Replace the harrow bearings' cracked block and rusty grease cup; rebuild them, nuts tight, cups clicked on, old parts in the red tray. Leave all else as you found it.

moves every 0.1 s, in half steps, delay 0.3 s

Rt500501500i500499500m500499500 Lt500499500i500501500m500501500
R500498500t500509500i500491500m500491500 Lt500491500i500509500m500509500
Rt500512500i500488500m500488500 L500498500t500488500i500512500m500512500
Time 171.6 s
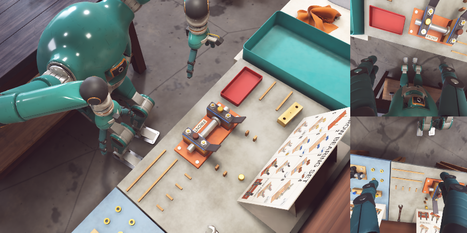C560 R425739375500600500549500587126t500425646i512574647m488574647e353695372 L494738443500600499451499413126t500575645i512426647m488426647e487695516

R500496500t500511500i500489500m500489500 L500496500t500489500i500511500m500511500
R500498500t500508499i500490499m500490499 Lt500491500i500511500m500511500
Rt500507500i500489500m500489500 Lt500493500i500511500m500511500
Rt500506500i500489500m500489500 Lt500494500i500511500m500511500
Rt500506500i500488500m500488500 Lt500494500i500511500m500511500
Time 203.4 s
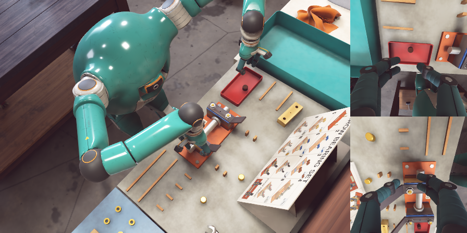C560 R486773381500600500426501567035t500473646i512526647m488525646e421720341 L537767452500600500435500424034t500526645i512475646m488475647e542710526

R533486599503534501500
R549486591500534500500e575470561
R555488583500532500500
R554490575502528499500
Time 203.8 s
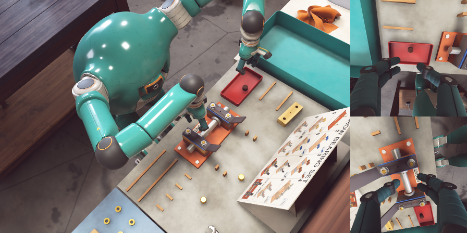C560 R489770403500600500446500584035t500473646i512526647m488525646e436714349 L537767452500600500435500424034t500526645i512475646m488475647e542710526

R542504557502520499500
R527524535500512500500
R511526515500506500500
R504514505
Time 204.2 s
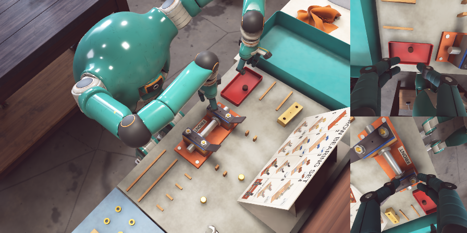C560 R500769419500600500464500593035t500473646i512526647m488525646e450711362 L537767452500600500435500424034t500526645i512475646m488475647e542710526

hold
hold
hold
R501510497t500506500i500495500m500496501
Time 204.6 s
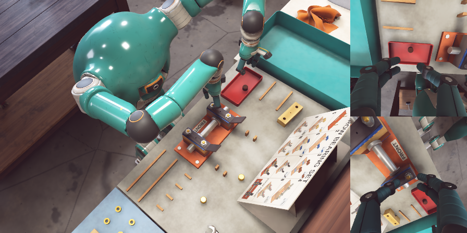C560 R501772421500600500466500594035t500473646i512526647m488525646e452712364 L537767452500600500435500424034t500526645i512475646m488475647e542710526

R503522497
R502526499t500506500i500495500
R502522499t500504500i500495500m500495500
R500520500t500506498i500496499m500496499
R500518500t500501500i500497500
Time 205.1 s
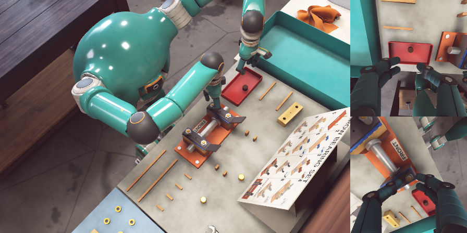C560 R502776421499600500466500594026t500479646i512521647m488522647e453714363 L537767452500600500435500424034t500526645i512475646m488475647e542710526

R500510500i500499500m500498500
R500504500
hold
Rt500498501
